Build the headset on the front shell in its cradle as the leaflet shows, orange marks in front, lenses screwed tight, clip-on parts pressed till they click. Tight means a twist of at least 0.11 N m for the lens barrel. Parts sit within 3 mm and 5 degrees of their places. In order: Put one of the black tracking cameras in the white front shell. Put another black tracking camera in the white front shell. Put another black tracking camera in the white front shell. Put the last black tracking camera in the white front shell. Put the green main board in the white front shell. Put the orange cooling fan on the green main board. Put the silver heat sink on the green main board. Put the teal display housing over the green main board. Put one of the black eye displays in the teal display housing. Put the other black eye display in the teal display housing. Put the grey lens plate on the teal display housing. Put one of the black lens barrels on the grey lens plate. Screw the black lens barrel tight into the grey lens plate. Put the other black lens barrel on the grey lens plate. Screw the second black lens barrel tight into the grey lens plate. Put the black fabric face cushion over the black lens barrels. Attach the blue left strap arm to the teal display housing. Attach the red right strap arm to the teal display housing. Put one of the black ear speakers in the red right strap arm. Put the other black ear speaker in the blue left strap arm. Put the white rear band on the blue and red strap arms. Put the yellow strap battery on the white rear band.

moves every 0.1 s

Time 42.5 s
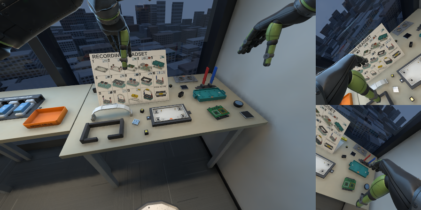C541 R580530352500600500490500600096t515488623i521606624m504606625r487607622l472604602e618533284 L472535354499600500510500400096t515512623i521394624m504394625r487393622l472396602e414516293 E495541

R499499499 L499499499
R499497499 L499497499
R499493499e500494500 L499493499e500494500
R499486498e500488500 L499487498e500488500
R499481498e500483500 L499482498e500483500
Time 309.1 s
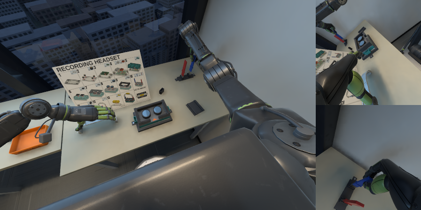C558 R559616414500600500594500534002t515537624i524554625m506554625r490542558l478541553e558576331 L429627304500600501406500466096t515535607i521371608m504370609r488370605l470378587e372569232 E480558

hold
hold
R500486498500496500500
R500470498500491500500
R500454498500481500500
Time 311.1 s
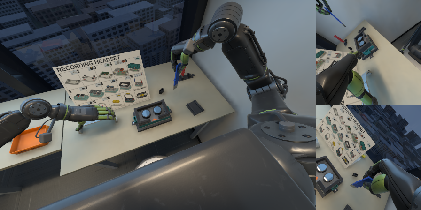C558 R519581347501600500429501570002t515537624i524554625m506554625r490542558l478541553e596578316 L428627304500600501406500466096t515535607i521371608m504370609r488370605l470378587e372569232 E480558

R448512467499466502500
R447513470499467502500
R446513472499467501500
R446513472500466501500
R447514472500466501500
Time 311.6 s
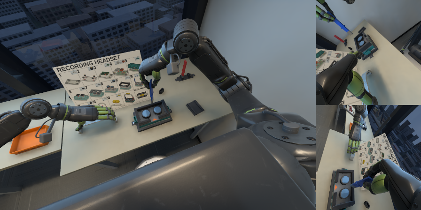C558 R493588333500600500402500520002t515537624i524554625m506554625r490542558l478541553e576586323 L428627304500600501406500466096t515535607i521371608m504370609r488370605l470378587e372569232 E480558

R448514472500467501500
R453515475500470501500
R460516478500473501500e458509501
R474516486500482501500t500507498r500501499
R488516493500492501500
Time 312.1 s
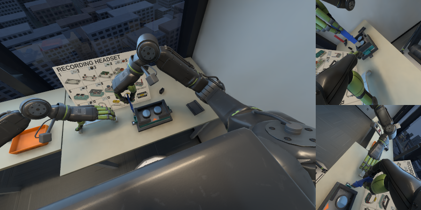C558 R469597320500600500406500467002t515537624i524554625m506554625r490542557l478541552e554590325 L429627304500600501406500466096t515535607i521371608m504370609r488370605l470378587e372569232 E480558

R497510497500497501500
R501504498
hold
hold
R501499500
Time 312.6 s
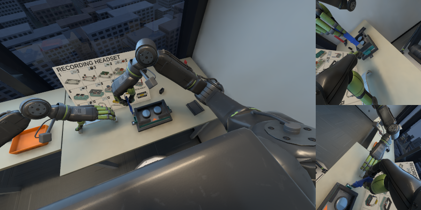C558 R468599320500600500406500465002t515537624i524554625m506554625r490543557l478541552e553591324 L429627304500600501406500466096t515535607i521371608m504370609r488370605l470378587e372569232 E480558

hold
hold
hold
R502499500
R503499500
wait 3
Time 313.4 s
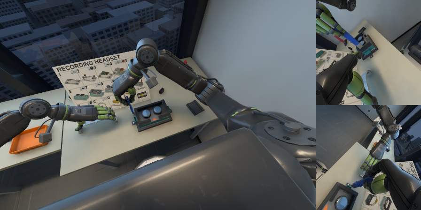C558 R469600320500600500406499466002t515537624i524554625m506554625r490543557l478541552e554591324 L429627304500600501406500466096t515535607i521371608m504370609r488370605l470378587e372569232 E480558

R502500497500499500500
R503500496501498500500
R502500497
R501501498
R501508499
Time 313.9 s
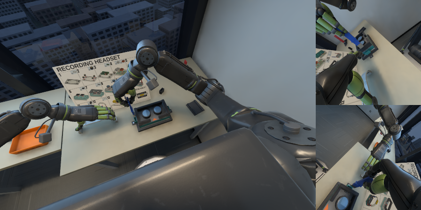C558 R469601319500600500407500464002t515537624i524554625m506554625r490543557l478541552e554592324 L429627304500600501406500466096t515535607i521371608m504370609r488370605l470378587e372569232 E480558

R502515499
R502518500
R501517499
R501511499
hold
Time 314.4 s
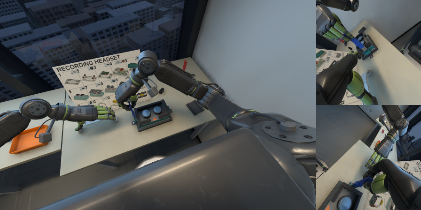C558 R469609319500600500407500464002t515537624i524554625m506554625r490543557l478541552e556596321 L429627304500600501406500466096t515535607i521371608m504370609r488370605l470378587e372569232 E480558

hold
hold
R501499500
R501501500
R501502500
R501502499
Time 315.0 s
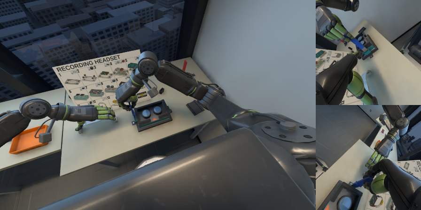C558 R469610319500600501407500464002t515537624i524554625m506554625r490543557l478541552e556596321 L429627304500600501406500466096t515535607i521371608m504370609r488370605l470378587e372569232 E480558

R501503499
R501504499
R501504500
R501504500
hold
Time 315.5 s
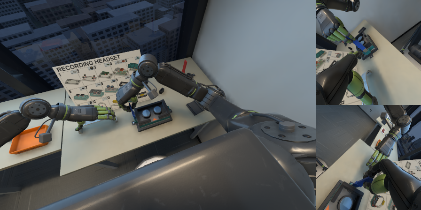C558 R469612319500600500407500464002t515537624i524554625m506554625r490543557l478541552e557597320 L429627304500600501406500466096t515535607i521371608m504370609r488370605l470378587e372569232 E480558

R502500499
hold
hold
R501503499
R501508499
R501508500
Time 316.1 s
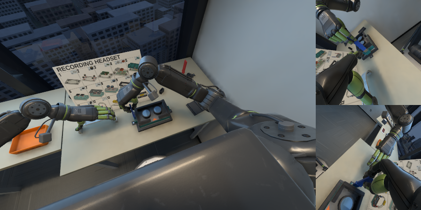C558 R469614319500600500407500464002t515537624i524554625m506554625r490543557l478541552e558598319 L429627304500600501406500466096t515535607i521371608m504370609r488370605l470378587e372569232 E480558

R501505500
R501502499
hold
hold
R502503499t501514495i498493497m500494497r500500501
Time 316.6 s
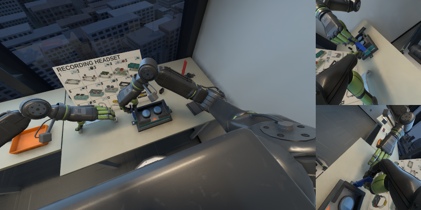C558 R469616320500600501407500464002t515537624i524554625m506554625r490543557l478541552e558598319 L429627304500600501406500466096t515535607i521371608m504370609r488370605l470378587e372569232 E480558

R502505500t502522491i497489495m499490495
R502506500t503526488i497487494m499488494r500500499
R502507499l500500499
R502508499t503525489l500501499
Rr500501499
R503507500
hold
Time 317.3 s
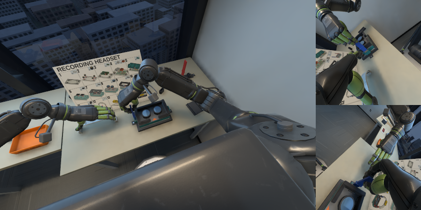C558 R469616320499600501407499464000t515538624i524553625m508553625r490543556l478542551e558599319 L428627304500600501406500466096t515535607i521371608m504370609r488370605l470378587e372569233 E480558

hold
R502503499 L492500492500504500500
R502500499t502519492i497491496m498492496 L482501482500509501500
R501500499t501507498i499497499m499497499 L470503471500513501500
Rt500499500i500501500m500501500 L462503463500516500500
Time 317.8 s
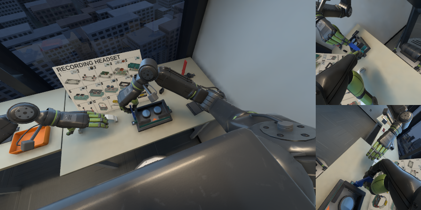C558 R469616319499600500407500464002t515537624i523554625m508554625r490543556l478542551e558598319 L418628295499600501402500480096t515535607i521371608m504370609r488370605l470378587e371567226 E480558

R502500499t500497500i501503500m501503500 L458504459500518500500
R502498499t500496500i501505500m501505500 L458504460500519501500e497483474
R502488500t500489500i501512500m501513500r500498503l501498503 L458504460500519501500
R501475501t500492500i500510500m499511500r500499503l500499503 L458504461499518501500
R502461503t500496500m498506500r500498507l500499504 L458505460499518501500
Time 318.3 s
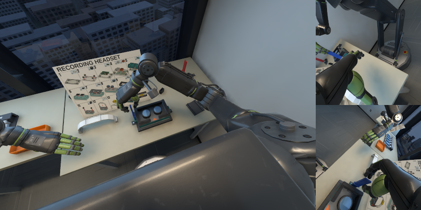C558 R469609320500600500407500464024t515527624i524565625m508566625r490542559l478541554e557596321 L395630273500600501401499515096t515535607i521371608m504370609r488370605l470378587e370559211 E480558

R505452507t500499500i499503500m498502500r500499505 L458505460499519501500
R512455518r500500503 L458504460499519501500
R518464530r500500502l500500502 L458504460500518501500
R524479540500501500500r500500502 L458504460500518501500
R526494544 L459504460499518501500
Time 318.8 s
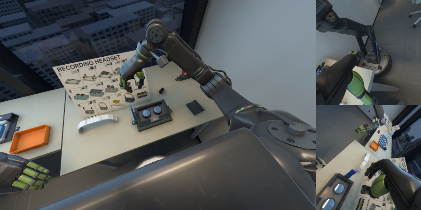C558 R478591335500600501406500465026t515527624i523567625m507567625r490541565l478540557e558585328 L372633252500600502412499548096t515535607i521371608m504370609r488370605l470378587e371554203 E480558

R523509540l501500501 L462504463499517501500
R518517531r500499501 L466504467499515501500
R511520516 L474503475500512501500
R505518505l500499501 L482502483500508501500
R501512500 L491501490499505501500
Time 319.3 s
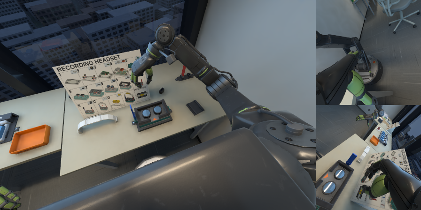C558 R484600346500600500406500465026t515527624i523567625m507567625r490540566l478540559e564586327 L357635238500600501425499566096t515535607i521371608m504370609r488370605l470378587e371552200 E480558

R501504499 L497500496
R501501499 L500499499500500501500
Rl501500501 L501498500
hold
hold
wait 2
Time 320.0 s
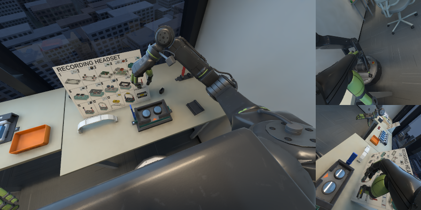C558 R483601346500600501406500465026t515527624i523567625m507567625r490540566l479539560e564587326 L356635237499600501425499567096t515535607i521371608m504370609r488370605l470378587e371552200 E480558

B503501497
B510502487
B520505473
B531507459
B541509448
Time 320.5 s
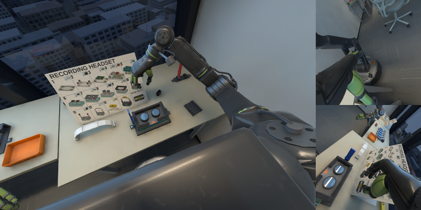C557 R483600347499600501406500465026t515527624i523567625m507567625r490540566l479539560e563587328 L356635238499600502425498567096t515535607i521371608m504370609r488370605l470378587e370552202 E480558

B548510440
B552510434
B554510430
B554510430
B551510434
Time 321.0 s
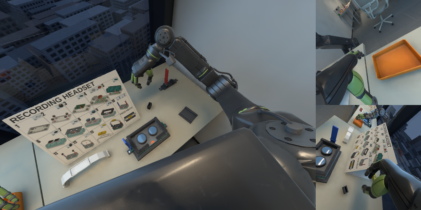C558 R484601346500600501406500465026t515527624i523567625m507567625r490540566l479539560e565587326 L357635238500600501425499567096t515535607i521371608m504370609r488370605l470378587e372552200 E480558

B546509440
B540508449
B531507460
B521505473
B510502486
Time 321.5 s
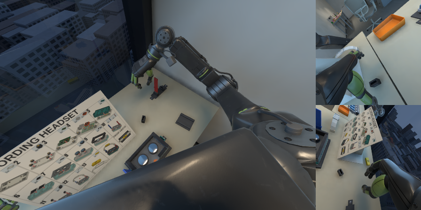C558 R484601345500600500406500465026t515527624i523567625m507567625r490540566l479539560e565587324 L357635236500600501425499567096t515535607i521371608m504370609r488370605l470378587e372551198 E480558

hold
hold
hold
hold
hold
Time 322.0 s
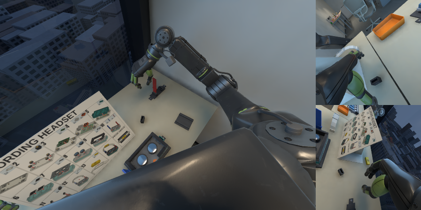C558 R483601346500600501406500465026t515527624i523567625m507567625r490540566l479539560e564587327 L356635237499600501425499567096t515535607i521371608m504370609r488370605l470378587e371552200 E480558

hold
hold
hold
hold
R506500508500495500500
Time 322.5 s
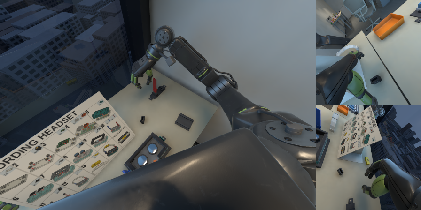C558 R483601346500600501406500465026t515527624i523567625m507567625r490540566l479539560e564587326 L356635237499600501425499567096t515535607i521371608m504370609r488370605l470378587e371552200 E480558

R512503519500488500500
R518505530500481500500
R523506537500477500500
R523507536500477500500
R520508531501479500500e484477511
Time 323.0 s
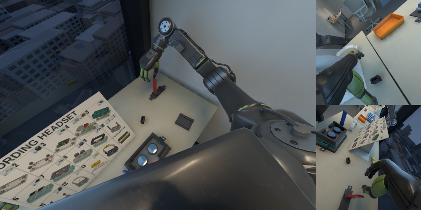C558 R492604360500600500421500439026t515527624i523567625m507567625r490540566l479539560e559579331 L356635237499600501425499567096t515535607i521371608m504370609r488370605l470378587e371552200 E480558

R514509521501485500500e489481508
R509510511501493500500e495490504
R505507504500497500500
R503502502
hold
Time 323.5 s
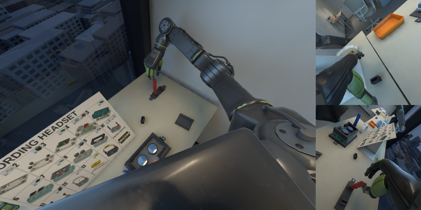C558 R497608369499600500434499425026t515527624i523567625m507567625r490540566l479539560e556574333 L356635237499600501425499567096t515535607i521371608m504370609r488370605l470378587e371552200 E480558

R501500499
hold
hold
R501506500
R500514501
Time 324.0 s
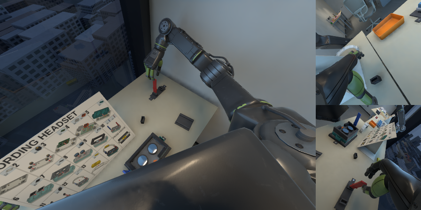C558 R497610369500600500434500425026t515527624i523567625m507567625r490540566l479539560e555574333 L356635237499600501425499567096t515535607i521371608m504370609r488370605l470378587e371552200 E480558

R499523501500499500500
R500526500
R501520499
R501510499t500504500i500497500m500496500
R501504499
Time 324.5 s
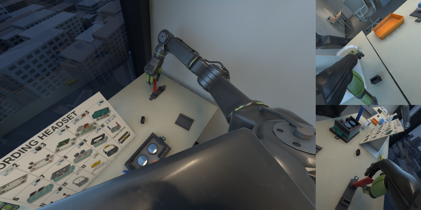C558 R496621369500600500435500424024t515527624i523567625m507566625r490540566l479539560e554578331 L356635237499600501425499567096t515535607i521371608m504370609r488370605l470378587e371552200 E480558

Rt500504500i500497500m500496500
Rt500504500i500497500m500496500
Ri500497500m500496500
Rt500504500i500497500m500496500
Rt500504500i500496500m500495500
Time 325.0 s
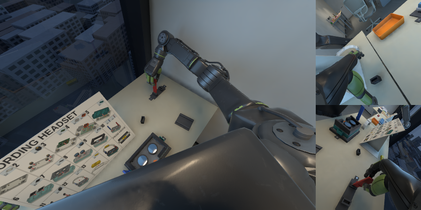C558 R496621369500600500435500424013t515533624i523562625m507560625r490540566l479539560e554578331 L356635237499600501425499567096t515535607i521371608m504370609r488370605l470378587e371552200 E480558

Rt500504500m500495500
Rt500504500i500496500m500495500
Rt500504500i500496500m500495500
Rt500499500i500496500m499500500
Ri500496501
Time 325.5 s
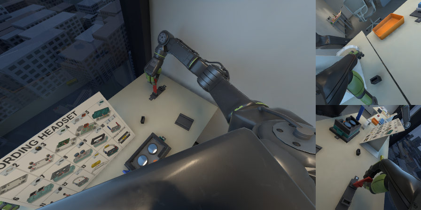C558 R496621369500600500435500424004t515536625i524556625m507555626r490540566l479539560e554578331 L356635237499600501425499567096t515535607i521371608m504370609r488370605l470378587e371552200 E480558

Ri500495500m500501499
Rt500505499i500500499m500497499
Rt501510497i499499498m500495498r500500498l500500498
Rm500496499r500500497
Ri499497499r500500497l500500497
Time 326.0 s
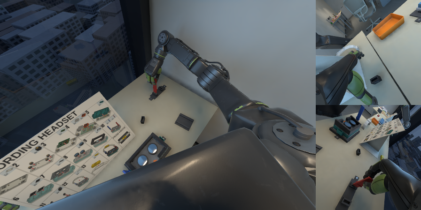C558 R496621369500600500435500424003t515538624i523555625m506554625r490540565l479539558e554578331 L356635237499600501425499567096t515535607i521371608m504370609r488370605l470378587e371552200 E480558

R501495499t500507498r500500497
R501491500r500500497l501500498
R501487500m499496498r500500497l501501498
R501485499
R501489499r500501498l500500498
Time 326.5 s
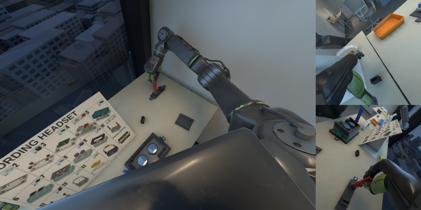C558 R496617369500600500435500424003t515537624i523555625m506554625r490540561l479540555e554577332 L356635237499600501425499567096t515535607i521371608m504370609r488370605l470378587e371552200 E480558

hold
Rr500501498l500501498
hold
hold
Rr499501499
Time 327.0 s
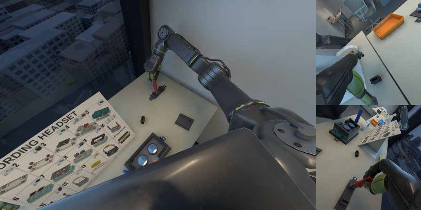C558 R496616369500600500435500424003t515537624i523555625m506554625r490541558l479541553e554576332 L356635237499600501425499567096t515535607i521371608m504370609r488370605l470378587e371552200 E480558

R502494496
R503485489
R505480476
R506480459
R507482447500500501500e534513489
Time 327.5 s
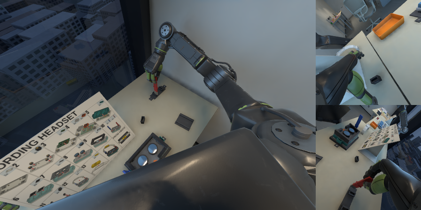C558 R497609359500600501435500424003t515537624i523555625m506554625r490541558l478541552e562580330 L356635237499600501425499567096t515535607i521371608m504370609r488370605l470378587e372552199 E480558

R508485443
R508487442
R507487443
R507487443
R507487443
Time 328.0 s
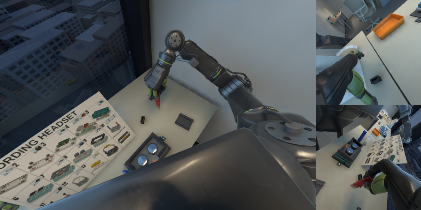C558 R500602331499600501435501424003t515537624i523555625m506554625r490541558l478541552e577585324 L356635237499600501425499567096t515535607i521371608m504370609r488370605l470378587e371552200 E480558

R507488443
R508488443
R507490445
R506493450
R505499461
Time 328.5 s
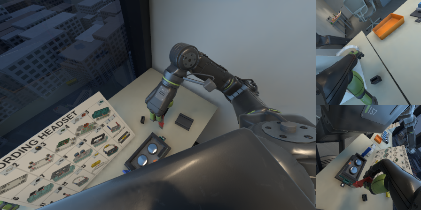C558 R504596298499600501435501424003t515537624i523555625m506554625r490541558l478541552e581587321 L356635237499600501425499567096t515535607i521371608m504370609r488370605l470378587e371552200 E480558

R503507477
R502509489
R502505496t500506498m500496498r500501500
R501502499
hold
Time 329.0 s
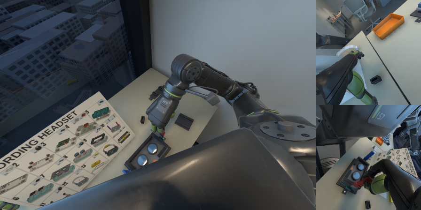C558 R505599292499600501435500424003t515537624i523555625m506554625r490542558l478541552e582589319 L356635238499600501425499567096t515535607i521371608m504370609r488370605l470378587e371552200 E480558

hold
hold
R502505499500498500500
R503512499500495501500
R503516499500495501500
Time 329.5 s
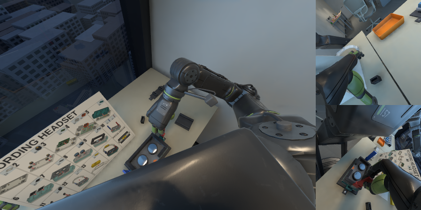C558 R505602292499600500437499422003t515537624i523555625m506554625r490542558l478541552e583590317 L356635237499600501425499567096t515535607i521371608m504370609r488370605l470378587e371552200 E480558

R503517499500495501500
R502515499
R501513500
R501510500
R501506499
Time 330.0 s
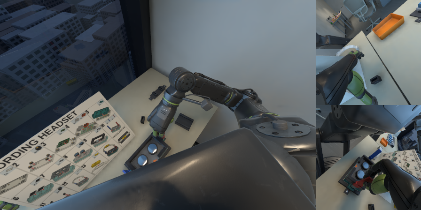C558 R505611292498600500441499419003t515537624i523555625m506554625r490542558l478541552e585593314 L356635237499600501425499567096t515535607i521371608m504370609r488370605l470378587e371552200 E480558

R501504499
R501504500
R502503500
hold
hold
hold
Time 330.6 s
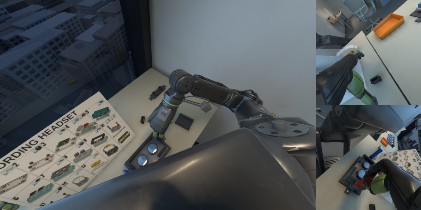C558 R505612292498600500441499419003t515537624i523555625m506554625r490542558l478541552e586594313 L356635237499600501425499567096t515535607i521371608m504370609r488370605l470378587e371552200 E480558

R501503500
R501507500
R501508499
R501506499
hold
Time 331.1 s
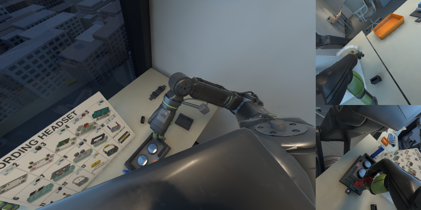C558 R505615292498600500441499419002t515537624i523555625m506554625r490542558l478541552e587595311 L356635238499600501425499567096t515535607i521371608m504370609r488370605l470378587e371552200 E480558

hold
R501502500t499509498i499495498m500495498
R502504500t500517494i498491496m500491496
R502505500t502525489i498487494m499487493
R502506500t502526489i498488495r500501499l500500499
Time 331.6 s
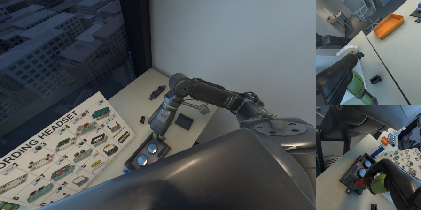C558 R505616292497600500441499419000t515538624i524554624m506553624r490542558l478541552e587595311 L356635238499600501425499567096t515535607i521371608m504370609r488370605l470378587e371552200 E480558

R502506500
R502507500r500501499
Rr500500499
Rt504526489i497490496m500489495
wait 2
R501501500
R501497499t503520492i499492497m501492496
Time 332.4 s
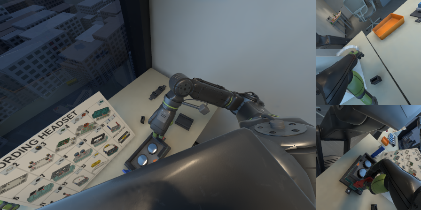C558 R505616292498600500441499419000t514538624i522554625m504553625r490543556l478541551e587595311 L356635238499600501425499567096t515535607i521371608m504370609r488370605l470378587e371552201 E480558

R501497499t501507498i500497499m500497498
Rt500499500i500501500m500500499
Rt500497500i500503500m499502500
Rt500495500i500504500m499504500
Rt500490499i500510500m500512500r500499502l500499501
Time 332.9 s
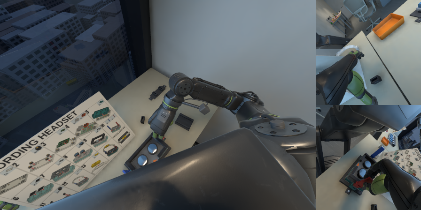C558 R505615291498600500441499419007t514534624i523557625m504556625r490543556l478541551e587595311 L356635238499600501425499567096t515535607i521371608m504370609r488370605l470378587e371552200 E480558

R500499500t500492500m501510500r500498506l501498505
Rt501495500i501506500r500500505l500499504
Rr500499503l500499503
Rm501501500r500500502l500500502
Rr500500502
Rr500500502l501500502
